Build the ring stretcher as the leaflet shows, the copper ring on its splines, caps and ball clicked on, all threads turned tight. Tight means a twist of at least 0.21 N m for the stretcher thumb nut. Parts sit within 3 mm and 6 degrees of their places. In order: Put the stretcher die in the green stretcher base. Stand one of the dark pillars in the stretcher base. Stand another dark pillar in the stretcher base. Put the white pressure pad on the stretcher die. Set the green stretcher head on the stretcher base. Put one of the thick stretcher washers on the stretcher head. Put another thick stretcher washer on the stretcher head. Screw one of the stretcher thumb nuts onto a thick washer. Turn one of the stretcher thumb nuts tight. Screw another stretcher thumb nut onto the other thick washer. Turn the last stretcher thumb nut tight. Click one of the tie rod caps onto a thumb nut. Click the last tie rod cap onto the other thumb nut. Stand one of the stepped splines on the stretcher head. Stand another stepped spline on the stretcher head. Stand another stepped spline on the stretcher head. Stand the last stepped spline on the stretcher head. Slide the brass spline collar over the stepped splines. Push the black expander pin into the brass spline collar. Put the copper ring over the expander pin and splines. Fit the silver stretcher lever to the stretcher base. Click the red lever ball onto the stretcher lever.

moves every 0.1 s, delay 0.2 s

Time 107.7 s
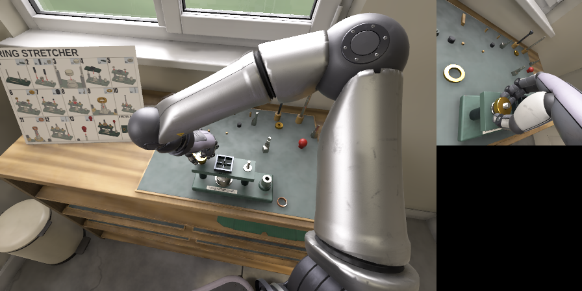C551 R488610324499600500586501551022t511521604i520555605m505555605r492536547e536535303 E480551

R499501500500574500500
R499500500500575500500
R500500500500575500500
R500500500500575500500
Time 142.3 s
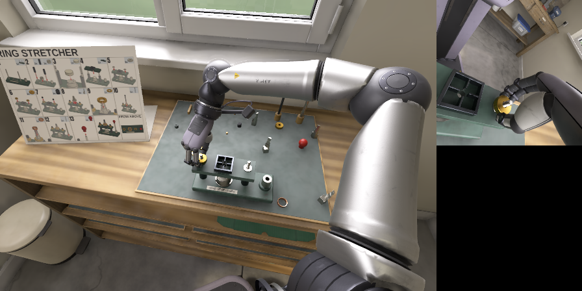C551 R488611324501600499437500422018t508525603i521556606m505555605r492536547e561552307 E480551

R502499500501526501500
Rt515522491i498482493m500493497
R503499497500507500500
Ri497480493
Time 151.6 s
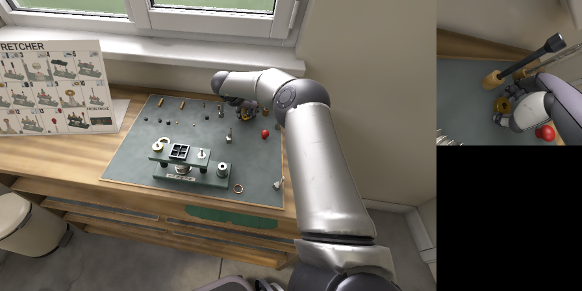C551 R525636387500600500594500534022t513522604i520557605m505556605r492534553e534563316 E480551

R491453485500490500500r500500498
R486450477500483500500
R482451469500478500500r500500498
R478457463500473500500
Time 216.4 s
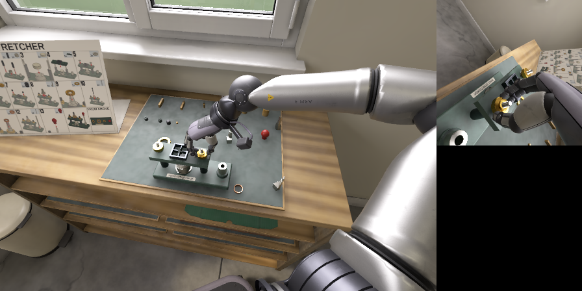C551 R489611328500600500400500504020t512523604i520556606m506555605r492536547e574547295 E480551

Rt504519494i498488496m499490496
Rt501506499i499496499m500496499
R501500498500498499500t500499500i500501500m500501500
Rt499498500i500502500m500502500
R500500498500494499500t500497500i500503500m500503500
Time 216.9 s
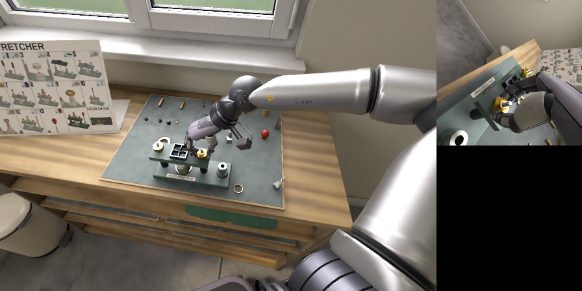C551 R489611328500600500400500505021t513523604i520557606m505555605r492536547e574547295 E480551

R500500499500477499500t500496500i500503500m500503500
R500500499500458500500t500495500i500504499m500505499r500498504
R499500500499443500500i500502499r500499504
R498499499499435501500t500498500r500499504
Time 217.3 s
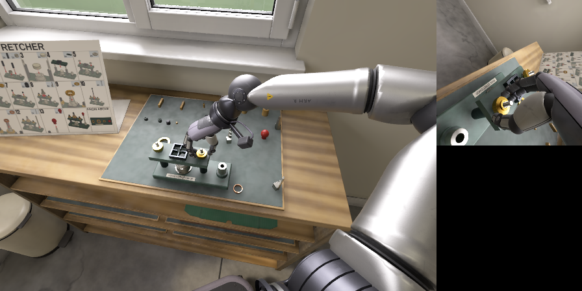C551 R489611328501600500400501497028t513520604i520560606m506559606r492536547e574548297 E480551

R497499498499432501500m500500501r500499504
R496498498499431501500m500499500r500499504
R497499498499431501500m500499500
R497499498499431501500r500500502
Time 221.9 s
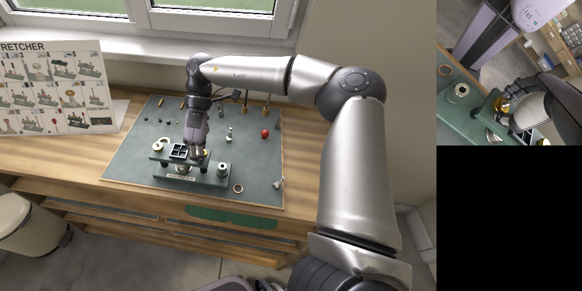C551 R488611329500600500476500403020t512524604i521556605m505555605r492536547e550555312 E480551

R500499499500524500500
R500499499500514500500
hold
hold
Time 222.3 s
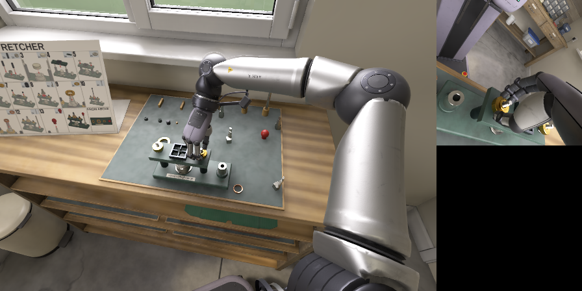C551 R488611329500600500447500415019t512524604i521556605m505555605r492536547e557554309 E480551

hold
hold
R500499499500511500500
R500499499500521500500
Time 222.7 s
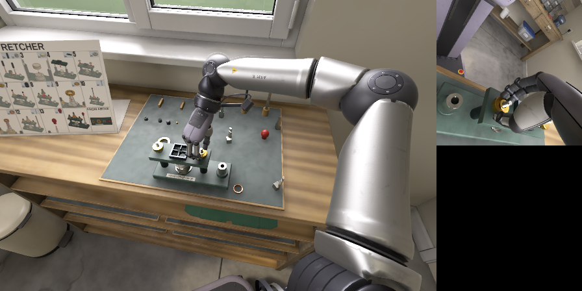C551 R488611329500600500443500418019t512524604i521556605m505555605r492536547e558554309 E480551

R500499499500530500500
R500499498500532500500
R500499498500524500500
hold
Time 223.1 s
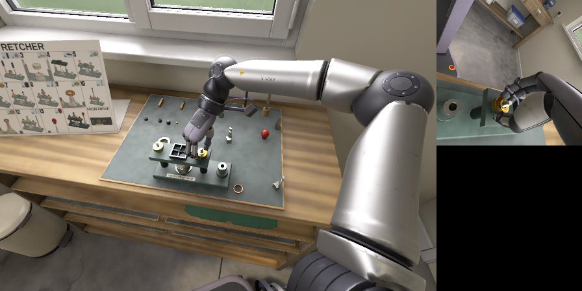C551 R488611329500600500427500432019t512524604i521556605m505555605r492536547e562553307 E480551

hold
hold
hold
hold
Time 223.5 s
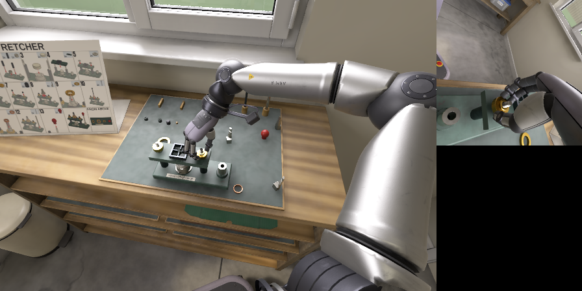C551 R488611329500600500417500445019t512524604i521556605m505555605r492536547e566552304 E480551

R500499499500511500500
R500499499501522500500
R501499499501530500500
R500499498500532500500
R500499498500524500500
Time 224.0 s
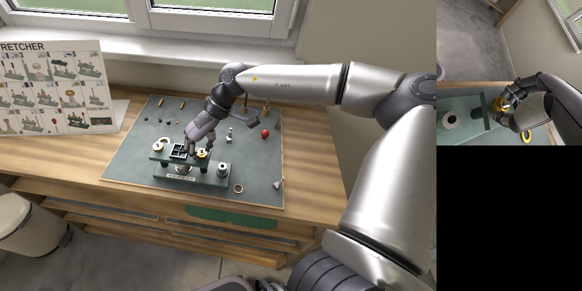C551 R488611329500600500410500456019t512524604i521556605m505555605r492536547e568552303 E480551

hold
hold
hold
hold
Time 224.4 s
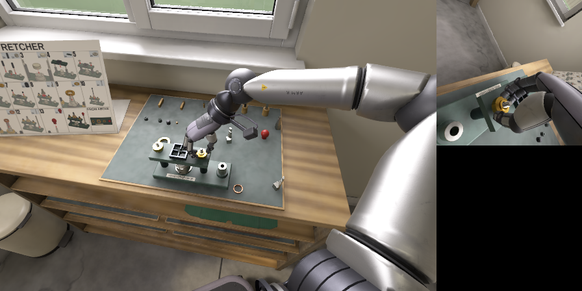C551 R488611328500600500402500479019t512524604i521556605m505555605r492536547e572549299 E480551

hold
Rt503518494i498490497m500490496
R500499499500499500500t501506498i499496499m500496499
R500499499500498500500t500499500i500501500m500501500
R500499499500494500500t500498500i500502500m500502500
R500499499500477500500t500497500i500503500m500503500
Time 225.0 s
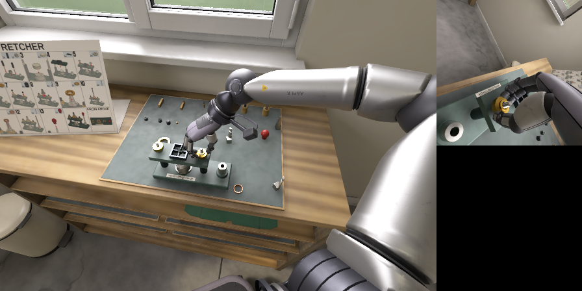C551 R489611328500600500402500480021t512523604i521557605m505556605r492536547e572549299 E480551

R500500499500458500500t500496500i500504500m500504500
R499500499500443500500t500495500i500505500m500504500r500499504
R498500499500435500500i499502500m500504499
R497499498499432500500i499500500m500502499r500499504
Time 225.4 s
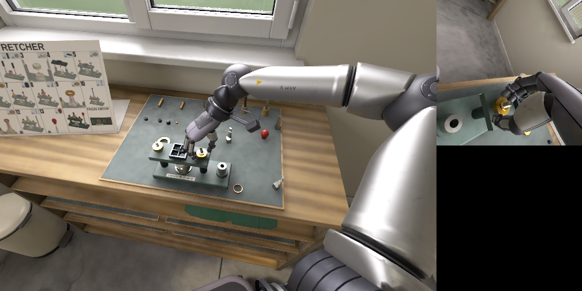C551 R489611329501600500411501454029t512519604i521561605m505560605r492536547e569551302 E480551

R497499498499431500500m500501500r500499505
R497499497499431500500m500499500
R497499497499431500500r500499503
R498499498499432500500m500499500r500500502
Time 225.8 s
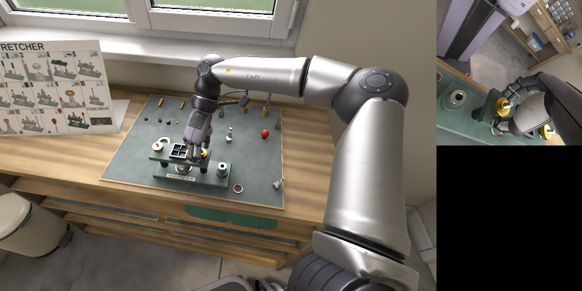C551 R488611328501600501464501407034t512516604i520562605m505563605r492534553e555554310 E480551

R499499498499432500500r500500501
R499499499499432500500e464493500
R499499499500435500500e467480493
R499498499500452499500
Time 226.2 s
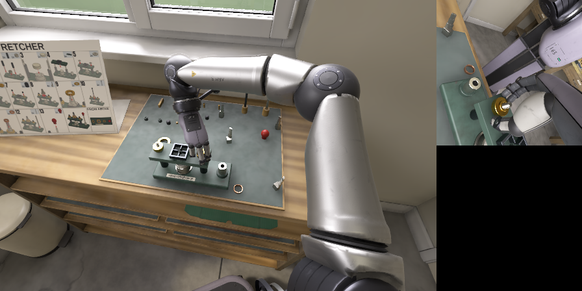C551 R488611328500600500537500407033t512516604i520562605m505562605r492534555e541555313 E480551

R499498499500472499500
R500499499
hold
hold
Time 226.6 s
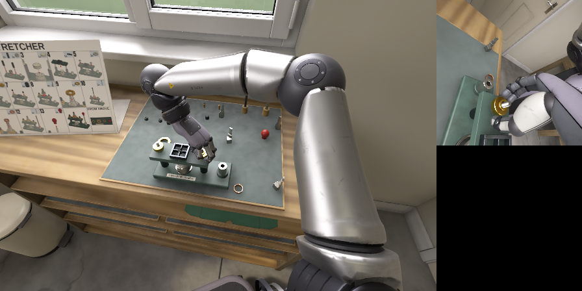C551 R488611328500600500577500436033t512516604i520562605m505562605r492534555e533550312 E480551

hold
R499499499500501500500t501503500i500497500m500496500
Rt501504500i500496500
R499499499500502500500i500496500m500496500
R500499499500502500500t500503500i500496500m500496500
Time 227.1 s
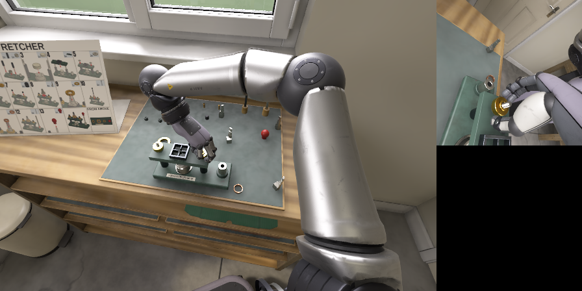C551 R488611328500600500578500438032t512517604i520562605m505561605r492534555e532549311 E480551

R500499499500503500500t500503500i500496500m500496500
Ri500496500m500496500
R499500499500503500500t500499500i499500500m500501500
R499500499t501510498i499496499m500496499r500500499
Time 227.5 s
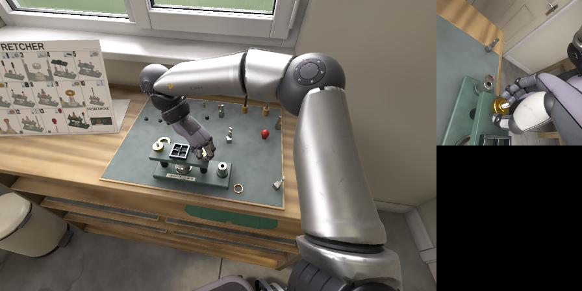C551 R488611328500600500577500436024t513520604i520557605m505556605r492534555e532549311 E480551

R499500499500503500500t502520494i499491497m500492496r500500497
R499499499500504500500t503526491i499487496m499488495
R499499499500511500500
R499499499501518500500t502524491i498486495m499488495r500500498
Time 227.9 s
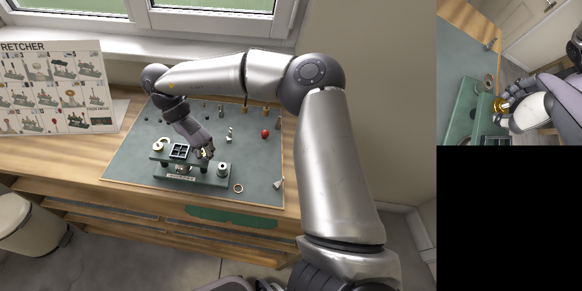C551 R488611328500600500575500434021t513522604i520556605m505555605r492534554e532550311 E480551

R499499499501525500500i498486496r500500498
R500499500500528500500r500500498
R499499500500529500500m501489496r500500498
R499499500500529500500
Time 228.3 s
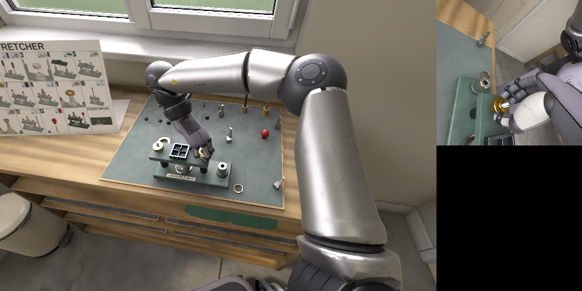C551 R488611328500600500564500423019t512523604i521556605m504554604r492534551e533550312 E480551

R499500500500530500500i497486495r500500498
R500499500500530500500
R500499500500530500500
R500499500500528500500t505523492m499488495r500501499
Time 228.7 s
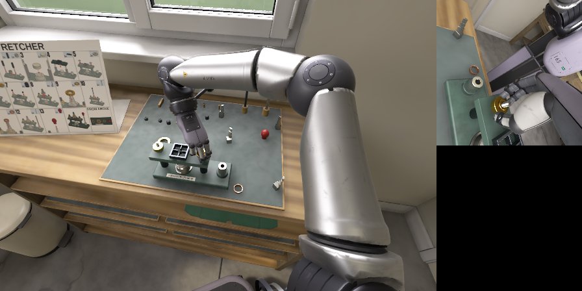C551 R488611328500600500536500407019t511524603i521556605m505554605r492534549e537550312 E480551

R499500500500520500500
R499500500500512500500
hold
Rt504524491i497485495r499501499
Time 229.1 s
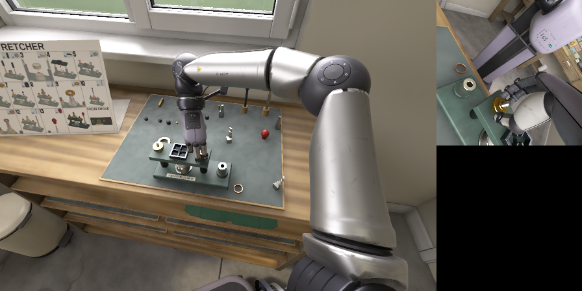C551 R488611328500600500507500400019t512523604i521556605m505554605r492535548e542550311 E480551

hold
hold
R500499500500510500500
R500499500500521500500e517503499
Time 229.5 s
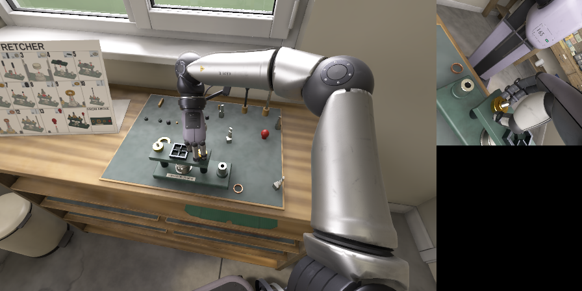C551 R488611328500600500502500400019t513523604i520556605m504554605r491536547e542550311 E480551

R500499500500530500500e526506498
R501499500500532500500e530510498
R500499500500524500500
hold
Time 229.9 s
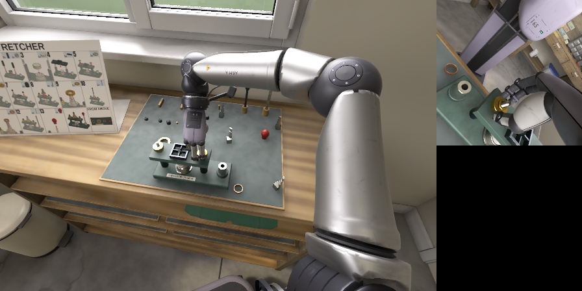C551 R488611329500600500485500401019t513523604i520556605m504553605r491536547e546551311 E480551

hold
hold
Rt502524491
hold
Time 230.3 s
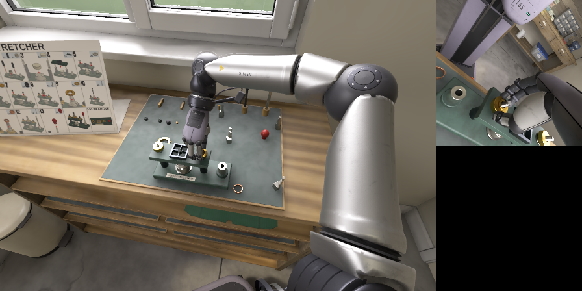C551 R488611329500600500465500406019t513523604i520556605m504553605r491536547e552553311 E480551

R500500499500502500500
R500500499500511500500
R501499499500521500500
R501499499500529499500
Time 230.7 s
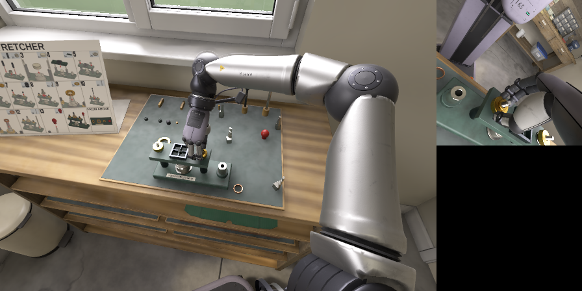C551 R488611329500600500465500406019t512523604i520556605m504554605r491536547e552553311 E480551

R501499499500532500500
R501499499500524500500
R500499499500514500500
hold
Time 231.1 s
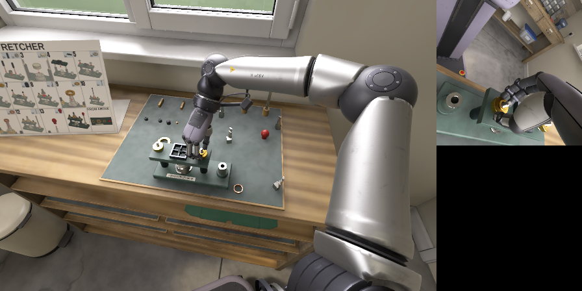C551 R488611329500600500442500418019t512523604i520556605m504554605r491536547e558552308 E480551

hold
hold
hold
R500500499501511500500
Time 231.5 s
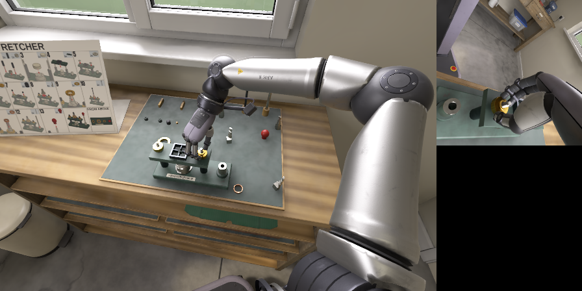C551 R488611329500600499433500426019t512523604i520556605m504554605r491536547e560552307 E480551

R501500499501522500500
R501499499501530500500
R501499499500532500500
R501499499500524500500
hold
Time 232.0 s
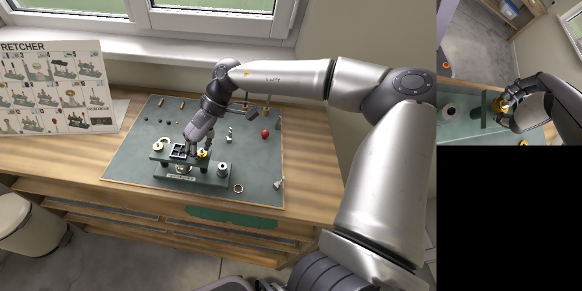C551 R488611329500600500421500439019t511523604i520556605m504554605r491536547e564551305 E480551

hold
hold
hold
hold
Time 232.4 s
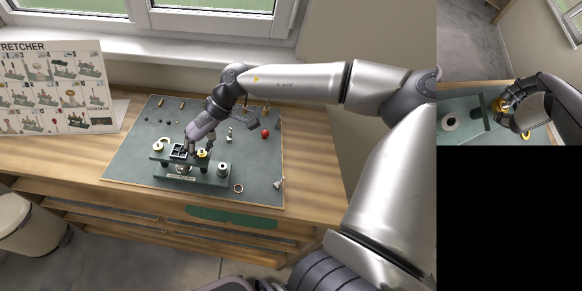C551 R488611329500600500410500457019t511523604i520556605m504554605r491536547e568550302 E480551

R500500499500511500500
R501500498500521499500
R501499498500530499500
R501499498500532500500e513489484
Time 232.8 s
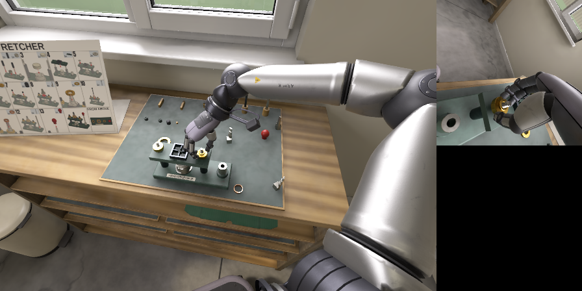C551 R488611329500600500408500462019t511523604i520556605m504554605r491536547e569550301 E480551

R501499498500524500500t505523492
hold
R500500498500506500500
hold
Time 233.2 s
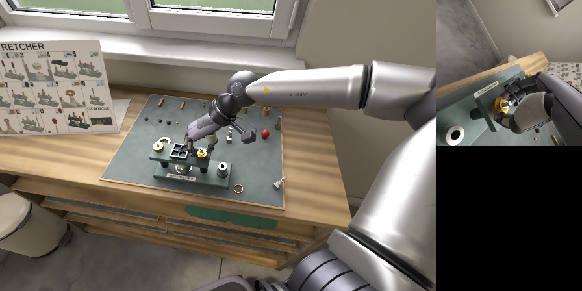C551 R489611329500600500400500491019t511524604i520556605m504554605r491536547e572547297 E480551

hold
hold
Rt503518494i498488496m500491496
R500500498500498499500t501506499i499496499m500497499
Rt500499500i500501500m500501500
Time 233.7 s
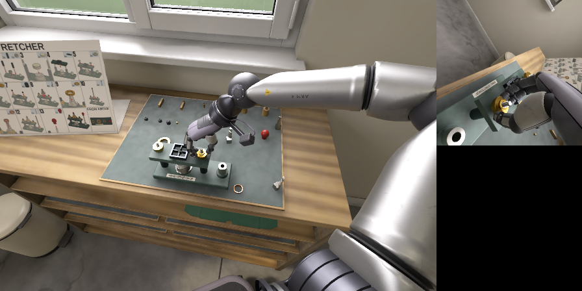C551 R489611329500600500400500494019t512524604i520556605m504554605r491536547e573546296 E480551

R500500498500494499500t500498500i500502500m500502500
R500500498500477499500t500497500i500503500m500503500
R500500499500458500500t500496500i500504500m500504500
R499500499499442500500t501495500i500504500m501506500r500499504
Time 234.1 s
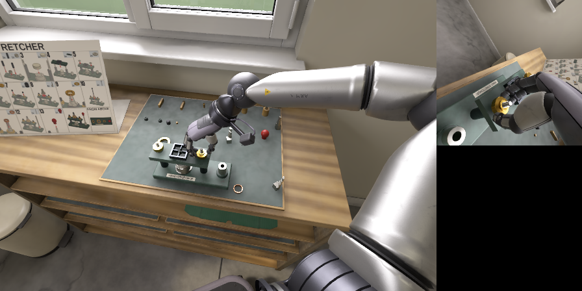C551 R489611328500600500400500492023t511522604i520558606m504556605r491536547e572546297 E480551

R498499499499435501500i500502500m501505500
R497499498499432501500m502503500r501499504
R497499498499431501500m501500500r501499504
R497499498499431501500r500499504
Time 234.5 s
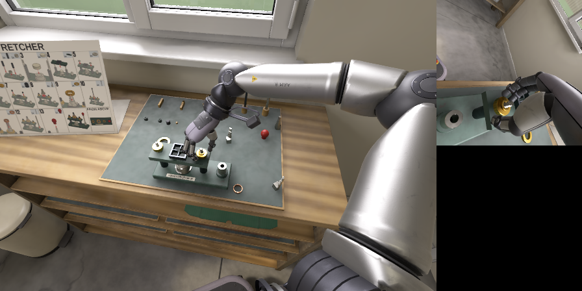C551 R489611328501600500417501444033t512517604i520562606m504562605r491535550e566551304 E480551

R497499498499431500500r500499504
R498499498499431500500
R499499498500432500500
R499499498500432500500
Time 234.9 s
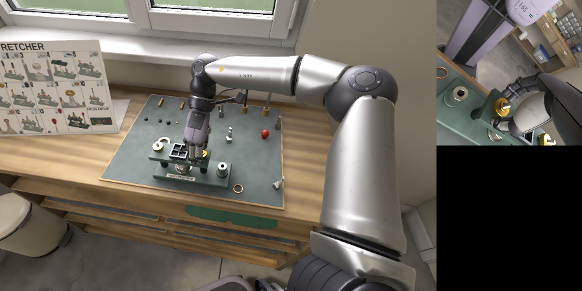C551 R488611328500600500478500403034t512516604i520562606m505562605r491534554e550554311 E480551

R499499499500435499500
R499498499500452499500e476492498
R499499499499472499500
hold
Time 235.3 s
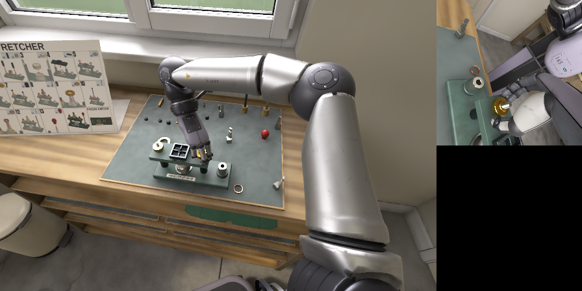C551 R488611328499600500549501413034t512516604i520562606m505562605r492534555e537554313 E480551

hold
hold
hold
R499499499501501500500t500503501i500495500m500496500
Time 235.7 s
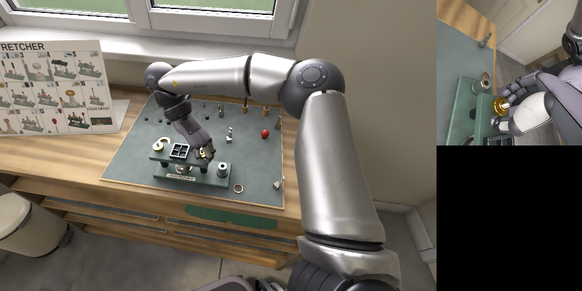C551 R488611328500600499569499427034t512516604i520562606m505562605r492534555e534552313 E480551

R499499499501502500500t500504501i500494500m500495500
Rt500504500i500494500m500495500
R500499499500502500500t500505500i500494500m500495500
R500499499500502500500t500506500i500494500m500495500
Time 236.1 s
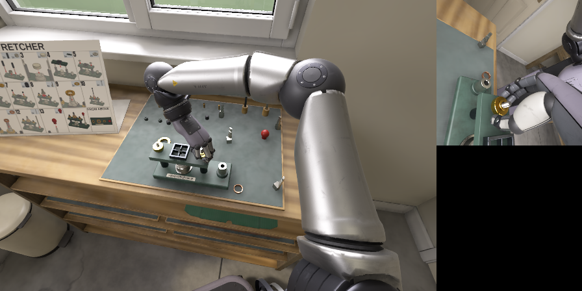C551 R488611328500600500568500427027t512519605i520558606m505559605r492534555e534552313 E480551

R500499499500503500500t500501500i500499500m500495500
Rt501502499i499497499m500499499
R499499499500503500500t502513497i498492498m500495498r500500499
Rt502523493i498488496m500492496r500500497
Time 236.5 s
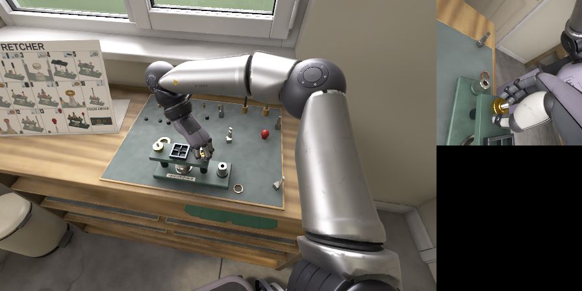C551 R488611328500600500566500425023t512519605i521556606m505554606r492534555e534552313 E480551

R499499499500504500500t502521493
R499499499500511500500t502521493i498487496m499491496
R499499499500519500500r500500498
R499499500500525500500t502520494r500500498
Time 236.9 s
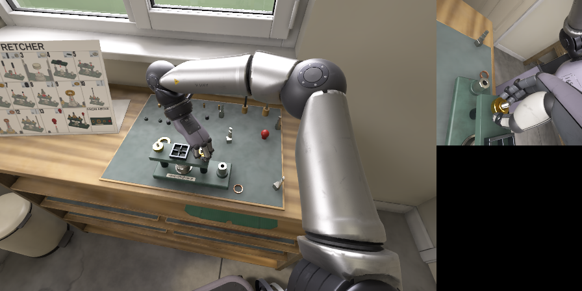C551 R488611328500600500564500423020t512522604i520555606m505554605r492534553e534552313 E480551

R499499500500528500500r500500498
R499499500500529500500
R499499500500529500500r500500498
R499499500500530500500
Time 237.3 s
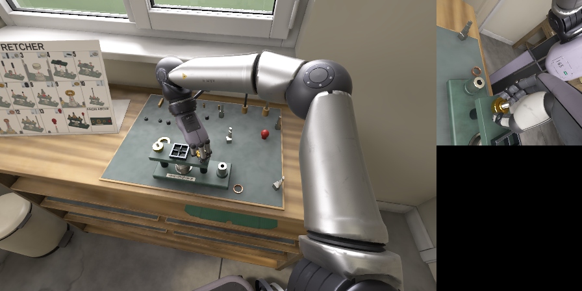C551 R488611328500600500542500409020t512522604i520555606m504554605r492534551e537553313 E480551

R499499500500530500500
R499499500500530500500t502521493r500501498
R499499500500528500500t502522492i498486495m500490496
R499499500500520500500
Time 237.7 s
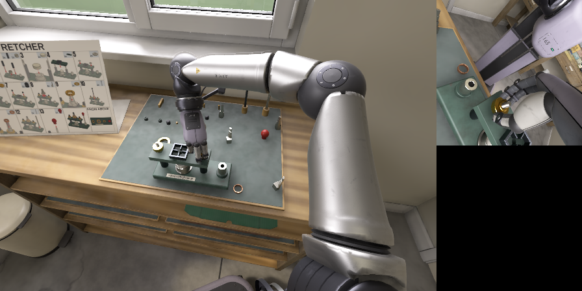C551 R488611328500600500510500401020t512522604i520555606m504554605r492534549e541553312 E480551

Rt502523492i498485495m500489496r500501499
R499499500500505500500t503526491i497484495m500488495
Rt503526490i497483494r500501499
Rr500501500
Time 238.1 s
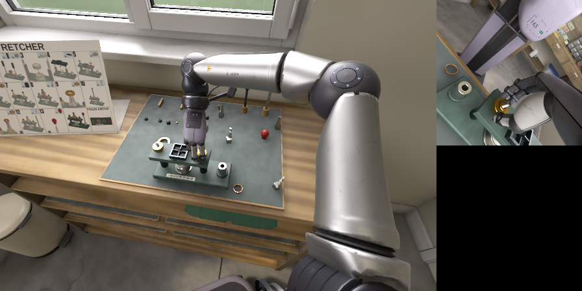C551 R488611328500600500489500401019t512522604i521555606m504554605r492535547e546553312 E480551

R499500499
hold
hold
R499499500501510500500
R499499500501521500500
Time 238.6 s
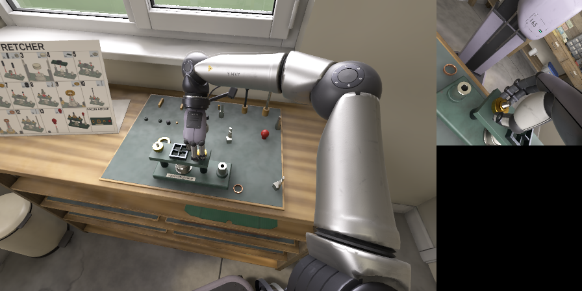C551 R488611328500600499488499401019t512523604i520555606m504554605r492536547e546553312 E480551

R500499500500530500500e524502495
R500499500500532500500e528507495
R500499500500524500500
R499499500500514500500
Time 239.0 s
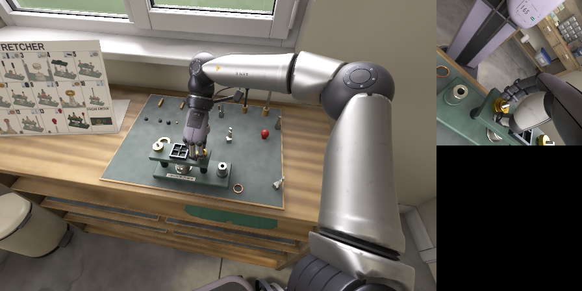C551 R488611329500600500468500405019t512523604i520555606m504554605r492536547e550552311 E480551

hold
hold
hold
hold
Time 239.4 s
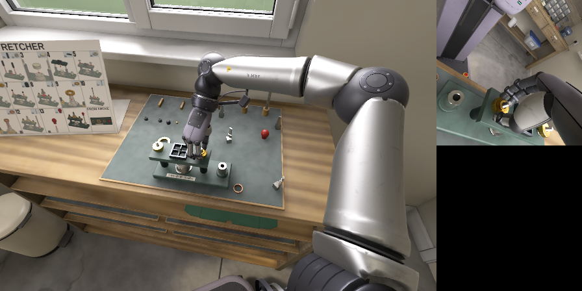C551 R488611329500600500452500412019t512523604i520555606m504554605r492536547e555554310 E480551

R500499500500511500500
R500499499500521500500
R501499499500530500500
R501499499500532500500
R500499499500524500500
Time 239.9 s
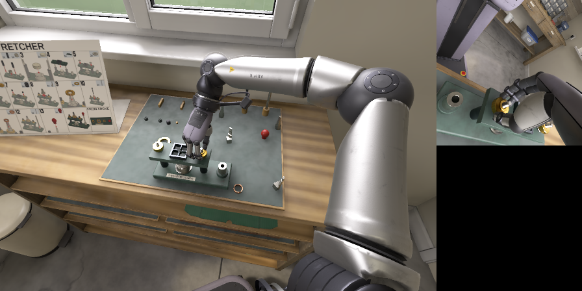C551 R488611329500600500445500417019t512523604i520555606m504554605r492536547e558554309 E480551

hold
R499500500500506500500
hold
hold
